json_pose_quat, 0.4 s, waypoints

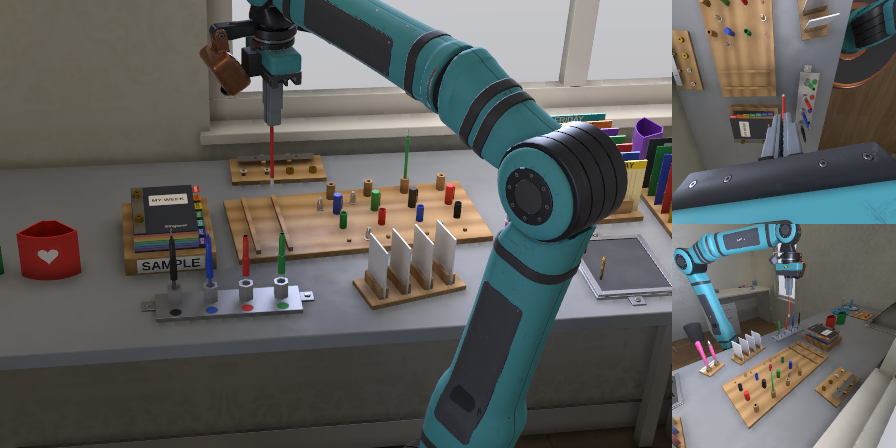R 320 317 290, 1 1 -100, -82 -57 -1, 2. Camera -1189 -23 1047, 84 13 -52, 17 -98 3
{"arm": {"position": [0.320, 0.317, 0.290], "rotation": [0.006, -0.886, 0.463, -0.003], "gripper": 0.002}}

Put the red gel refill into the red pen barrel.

{"arm": {"position": [0.234, 0.336, 0.280], "rotation": [0.007, -0.882, 0.472, 0.002], "gripper": 0.000}}
